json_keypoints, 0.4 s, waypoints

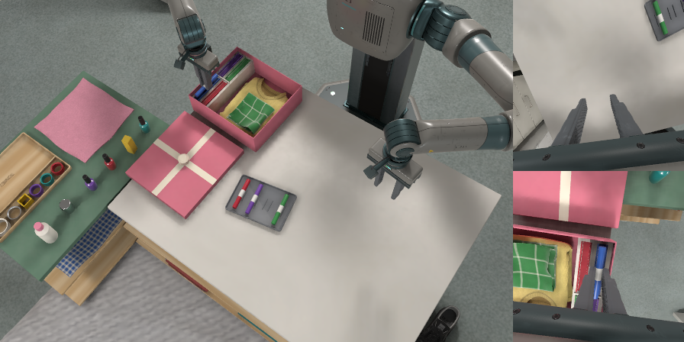R 501 -351 98, 0 0 -100, -5 -100 0, 13. L 558 338 212, 0 0 -100, -15 -99 0, 46. Base. Camera 1190 505 1527, -32 -33 -89, -59 80 -8
{"right": {"points": [501.5, -351.3, 218.3, 502.2, -334.6, 98.4, 500.4, -367.3, 98.3]}, "left": {"points": [557.9, 337.3, 332.0, 552.8, 305.4, 211.8, 562.6, 370.4, 212.1]}, "base": [0.0, 0.0, 0.000]}

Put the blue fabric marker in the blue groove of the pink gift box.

{"right": {"points": [501.5, -351.4, 207.8, 502.1, -336.5, 87.8, 500.5, -365.5, 87.8]}, "left": {"points": [557.7, 337.6, 332.0, 552.6, 305.5, 211.9, 562.4, 370.5, 212.1]}}
